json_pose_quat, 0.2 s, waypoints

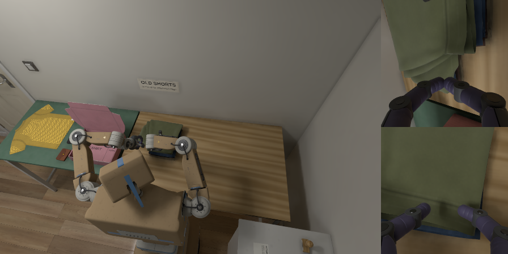R 469 23 916, 50 2 -87, 6 -100 0, 35, tips 0 -26 146, 0 25 146. L 457 175 946, 58 -11 -81, -80 14 -59, 0, tips 0 7 144, 0 -7 147. Base. Camera -260 -321 2144, 59 12 -80, 14 -99 -5
{"right": {"position": [0.469, 0.023, 0.916], "rotation": [0.005, -0.966, -0.028, -0.257], "gripper": 0.035, "thumb": [0.000, -0.026, 0.146], "index": [0.000, 0.025, 0.146]}, "left": {"position": [0.457, 0.175, 0.946], "rotation": [0.197, -0.610, 0.730, -0.238], "gripper": 0.000, "thumb": [0.000, 0.007, 0.144], "index": [0.000, -0.007, 0.147]}, "base": [0.000, 0.000, 0.000]}

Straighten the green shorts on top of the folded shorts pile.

{"right": {"position": [0.469, 0.024, 0.907], "gripper": 0.034, "thumb": [0.000, -0.026, 0.147], "index": [0.000, 0.025, 0.147]}, "left": {"position": [0.458, 0.175, 0.946], "rotation": [0.199, -0.610, 0.728, -0.241], "thumb": [0.000, 0.005, 0.144], "index": [0.000, -0.001, 0.145]}}
